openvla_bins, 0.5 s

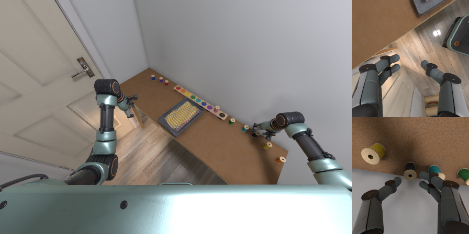R 528 93 736, 12 35 93, -89 -37 25, 38, tips 0 -28 146, 12 27 147, -12 27 147. L -264 -37 698, 6 36 93, 25 90 -36, 44, tips 0 31 146, 12 -30 146, -12 -30 147. Base. Head 0 56. Camera 732, 0 -56 -83

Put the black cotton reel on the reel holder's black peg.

129 135 142 128 128 128 75 128 128 128 128 128 128 128 128 128 128 128 128 128 128 128 89 128 128 128 128 128 128 128 128 128 128 128 128 128 128
